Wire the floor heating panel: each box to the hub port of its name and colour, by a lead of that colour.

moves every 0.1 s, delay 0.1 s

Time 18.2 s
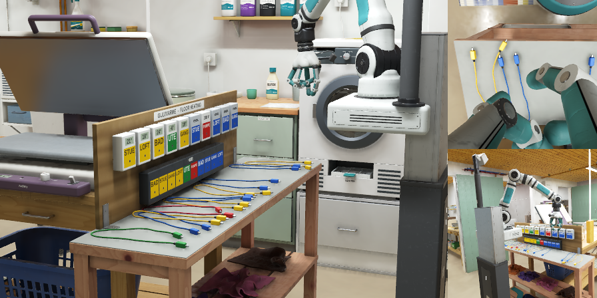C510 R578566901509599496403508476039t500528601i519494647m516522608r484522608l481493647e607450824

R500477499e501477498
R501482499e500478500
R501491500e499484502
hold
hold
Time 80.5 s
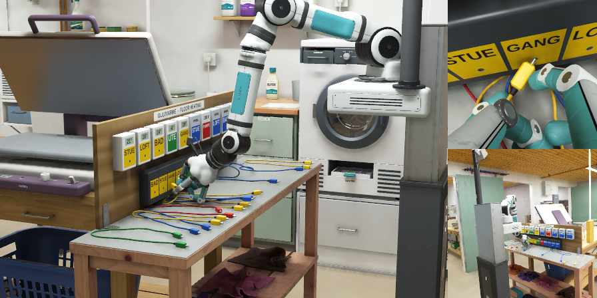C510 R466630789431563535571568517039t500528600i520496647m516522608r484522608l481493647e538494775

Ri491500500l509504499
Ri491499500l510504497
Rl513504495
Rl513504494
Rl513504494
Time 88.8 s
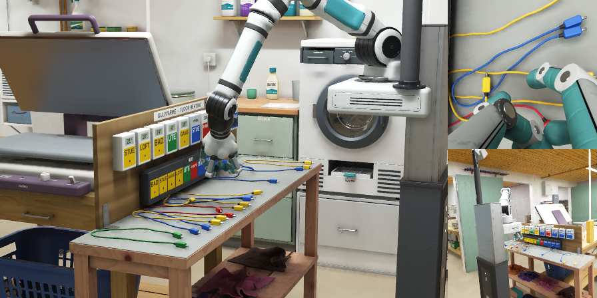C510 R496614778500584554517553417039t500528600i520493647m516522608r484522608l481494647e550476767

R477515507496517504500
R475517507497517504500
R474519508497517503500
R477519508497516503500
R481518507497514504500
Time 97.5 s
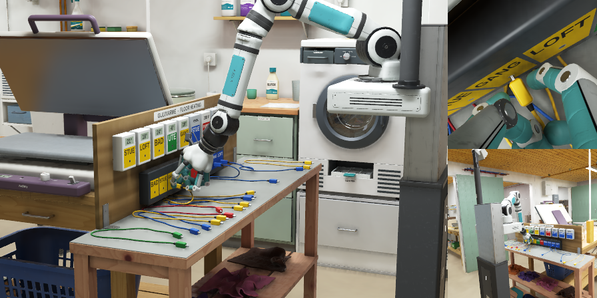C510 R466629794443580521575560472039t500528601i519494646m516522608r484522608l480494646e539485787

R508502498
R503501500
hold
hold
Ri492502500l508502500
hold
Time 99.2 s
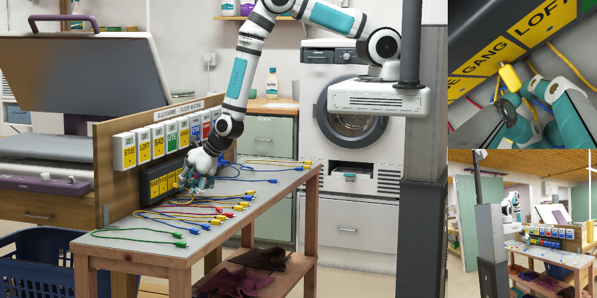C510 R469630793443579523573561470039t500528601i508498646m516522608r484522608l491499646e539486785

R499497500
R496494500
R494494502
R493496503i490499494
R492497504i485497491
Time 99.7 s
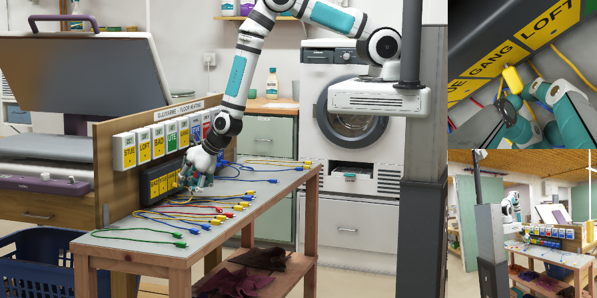C510 R468629793444580523574560470039t500528600i508502645m516522608r484522608l491502645e540485785

R491497504i481494488
R491497504
R491497504
R491497503500500501500i481493488
R492498503
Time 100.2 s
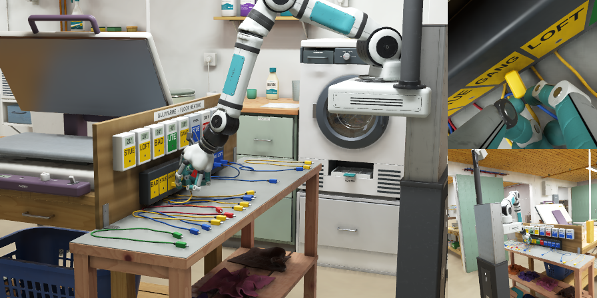C510 R466628794445580523574560470039t500528601i508506643m516522608r484522608l491505644e540485786

hold
hold
R497499501
R500500500
R503502499
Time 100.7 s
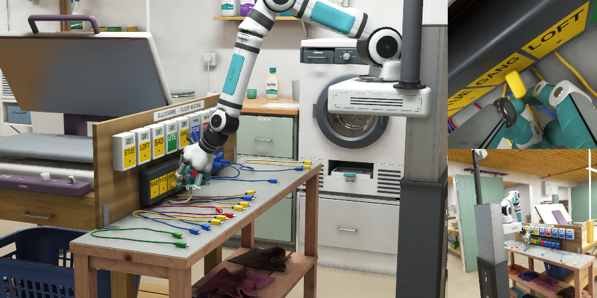C510 R466628794445580523574560470039t500528600i508506643m516522608r484522608l491505645e540485786

R505502498
hold
hold
hold
Ri508498501l492498501
hold
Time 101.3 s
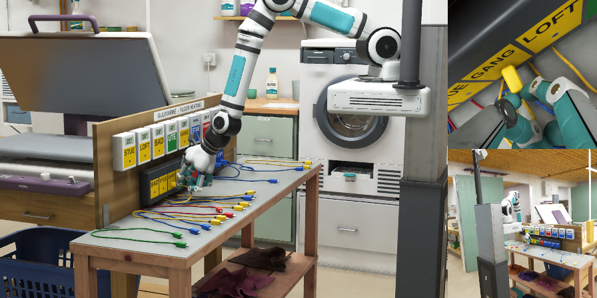C510 R467629793444580523574560470039t500528600i508501644m516522608r484522608l491500646e540485785

R501500500i508498500l492498500
Ri508497500l492497500
Ri508496501l494497500
Ri505496502l497497500
Ri502497502l500498501
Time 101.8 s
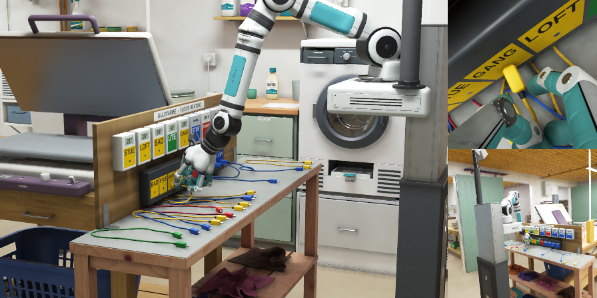C510 R467628793444579523573561470039t500528600i518497644m516522608r484522608l480497646e540485785

Ri499498502l501498501
hold
hold
R507495498500502500500
R513490495500504500500
R516488493500509500500
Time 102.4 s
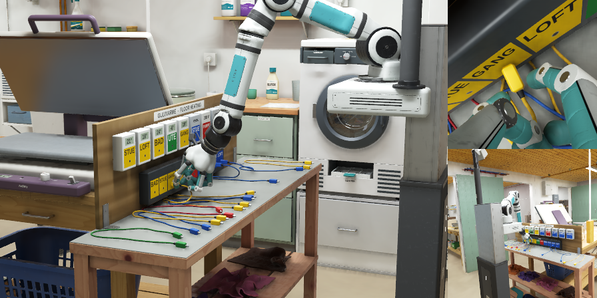C510 R468628793444580524573561469039t500528600i519494647m516522608r484522608l480494647e540484784

R516490493500515500500
R517492492500518500500
R517492492499519499500
R518492493499519499500
R518493493500519499500
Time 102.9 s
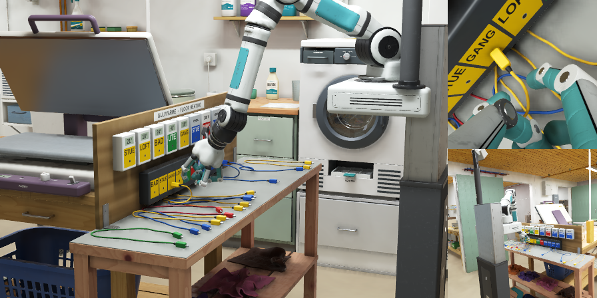C510 R477622789452580537563560451039t500528601i519494647m516522608r484522608l480494647e545479777

R518494494500519499500
R518495494499519499500
R517496495499519500500
R517496496500519500500
R518497496500519499500
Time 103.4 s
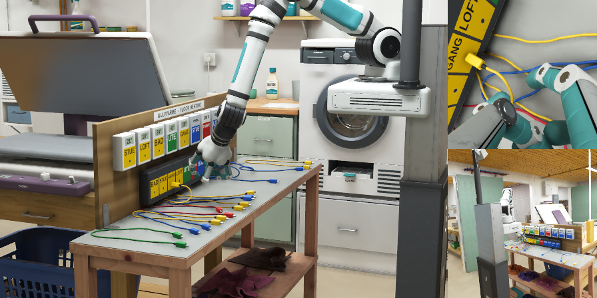C510 R486619786468581549543559431039t500528600i519494647m516522608r484522608l480494647e548477771

R518497497499519499500
R517498497499519500500
R517498498500519500500
R517499499500519500500
R516499500499519500500
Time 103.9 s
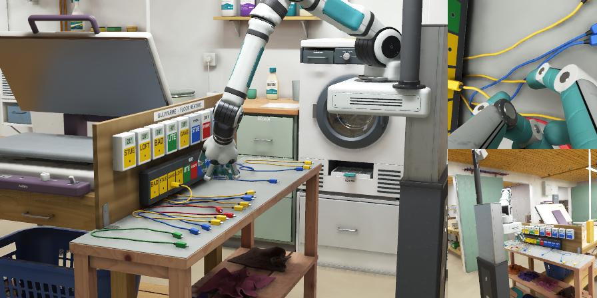C510 R495617784487581557517558420039t500528600i519494647m516522608r484522608l480494647e549478768

R516500502499519499500
R515500502499519500500
R515500503499519500500
R514501503499519500500
R514502504499519500500
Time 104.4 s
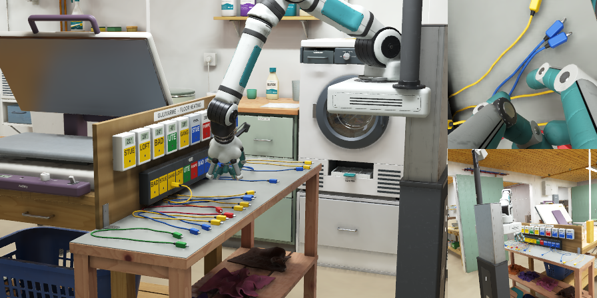C510 R504617784508582556488557419039t500528600i519494647m516522608r484522608l480494647e548479769

R513502505500519500500
R513502506500519500500
R512503506499519500500
R511503507499519500500
R511503508499518500500
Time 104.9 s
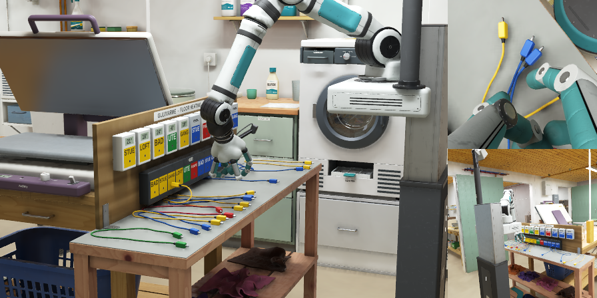C510 R511618786526583550460556427039t500528600i519494647m516522608r484522608l480494647e545480773

R510504508499518500500
R509505509499519501500
R507505509500519501500
R507506509500519500500
R506506510499519500500
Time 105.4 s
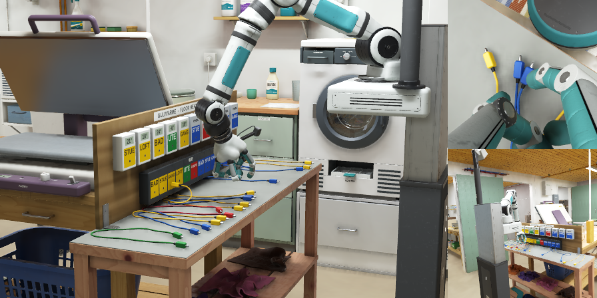C510 R515620790541584537437555445039t500528600i519494647m516522608r484522608l480494647e542482780

R505507510499519501500
R504507510500519501500
R503508509500518501500
R502509509499518501500
R501510509499519501500
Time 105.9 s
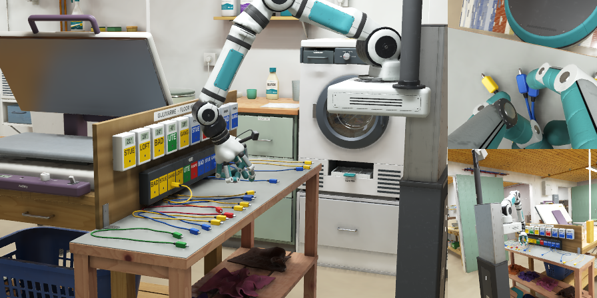C510 R518623794550584520422554469039t500528600i519494647m516522608r484522608l480494647e539485788

R499510509500519500500
R497511509500518500500
R497512507500518501500
R497510506500516501500
R499506503500509501500
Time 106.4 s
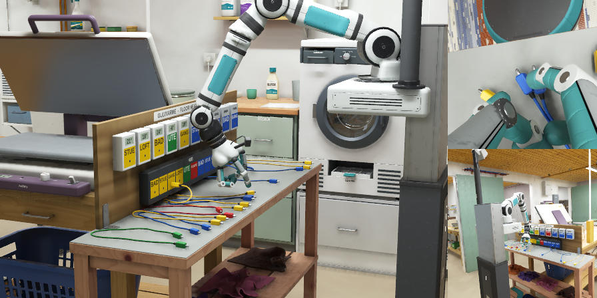C510 R516629798553585502416553498039t500528601i519494647m516522608r484522608l480494647e536490797

hold
hold
hold
R508504503499496500500
R514507506499493500500
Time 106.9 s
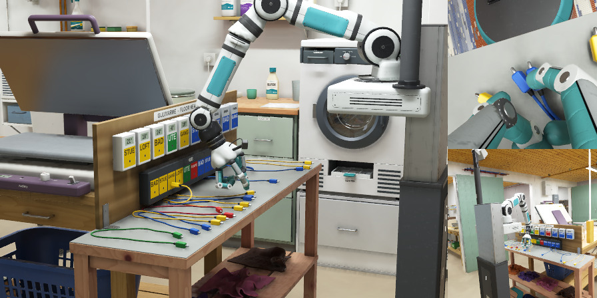C510 R516630799553585498415553505039t500528600i519494647m516522608r484522608l480494647e536491799

R514510505500490500500
R510512503500489500500
R506513501500492500500
R503511501
R502507502
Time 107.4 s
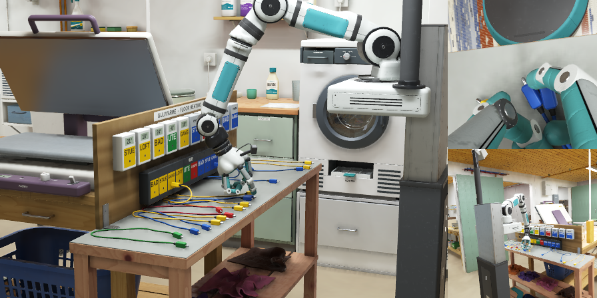C510 R521636800553585505416553491039t500528601i519494647m516522608r484522608l480494647e535493798

R501503504
R500500509
R499500516
R499500520
R499500520
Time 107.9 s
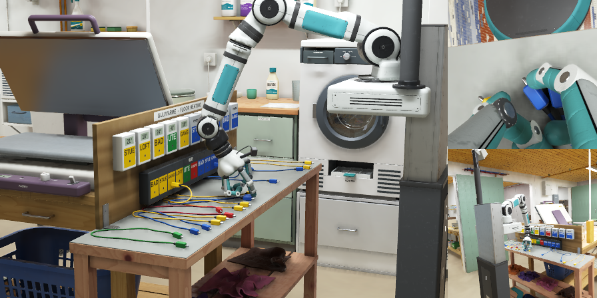C510 R521637804553585505416553491039t500528600i519494647m516522608r484522608l480494647e535494800

R500498513
R501496504
R501496500
hold
hold
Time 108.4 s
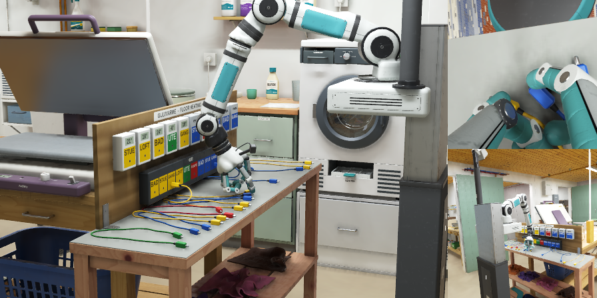C510 R520636809553585505416553491039t500528600i519494647m516522608r484522608l480494647e535493803

R501501501
R501499500500499500500
R500492495500494500500
R500485490500489500500
R500482485500485500500
R499483482500482500500
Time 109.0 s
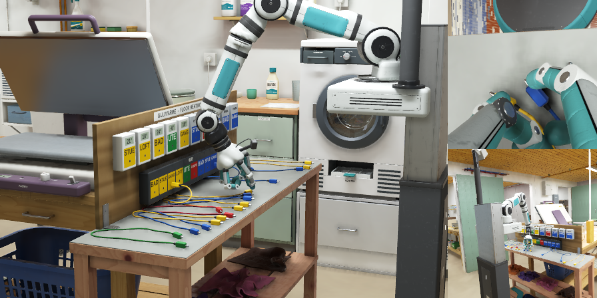C510 R520631807552585511417553482039t500528601i519494647m516522608r484522608l480494647e536490800

R499489482500481500500
R500496485500481500500
R500505489500483500500
R501511493500486500500
R502509497500492500500
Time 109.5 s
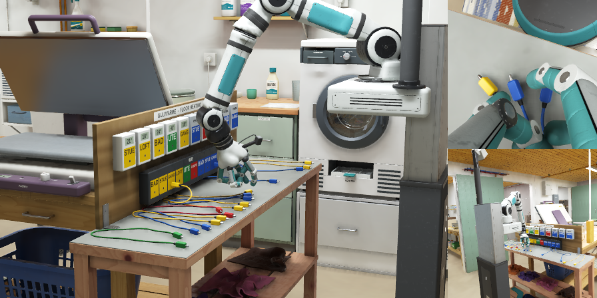C510 R519629799545585527428553456039t500528600i519494647m516522608r484522608l480494647e539486789

hold
R501501501
hold
R500501501500501500500
R498503506500504500500
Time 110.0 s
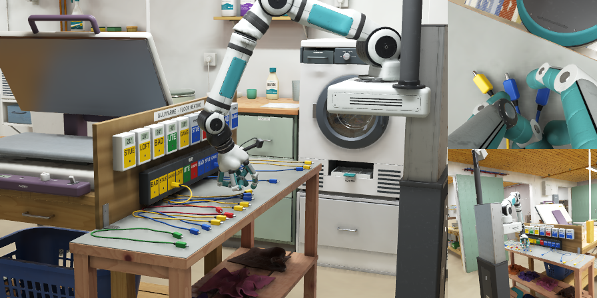C510 R519630799544585529430553452039t500528601i519494647m516522608r484522608l480494647e538488787

R495506512500508501500
R494509514500512501500
R495512512500514500500
R497514508500512500500
R498514504500508501500
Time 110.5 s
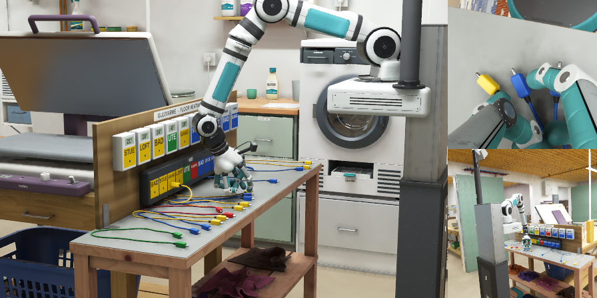C510 R516634804549585521422553466039t500528600i519494647m516522608r484522608l480494647e536492793

R500512502500504501500
R501510501
R501506501
R500502502500500500500
hold
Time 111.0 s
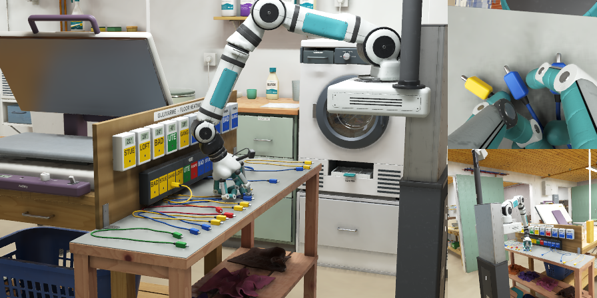C510 R515639805549585519420553470039t500528601i519493647m516522608r484522608l481493647e534497795

R501501501i500501499
hold
hold
Ri492503499l498500500
Ri485505492l507503500
Ri498501500l515505492
